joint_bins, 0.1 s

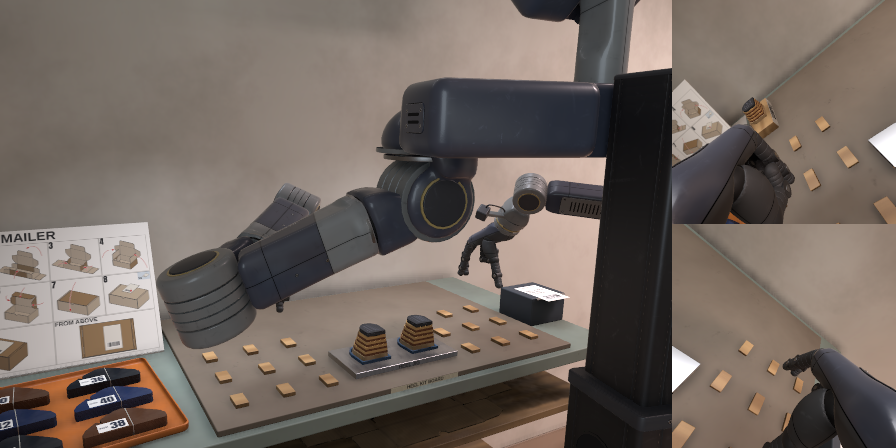R joints 45 76 -88 103 50 -68 47, 527 -127 154, 0 0 -100, 97 24 0, 96, tips 15 -12 123, 24 105 124, 6 106 126, -10 40 66, -21 40 59. L joints 96 70 -90 123 49 -72 41, 406 359 155, 0 0 -100, -97 -24 0, 0, tips 21 -44 80, 17 -48 125, 6 -43 74, -10 -40 67, -23 -39 60. Torso joints 604. Base. Camera -574 488 497, 96 -23 -18, -23 -97 1

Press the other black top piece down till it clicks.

done
